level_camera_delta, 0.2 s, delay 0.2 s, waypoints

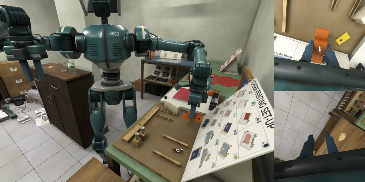R -400 157 473, 1 100 -1, 99 0 12, 29. L 257 350 493, 0 100 0, 49 0 87, 29. Base. Camera 450, 0 42 91, 100 1 0

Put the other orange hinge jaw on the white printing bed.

R500499501500500501500 L585484585501498500472 B500500500
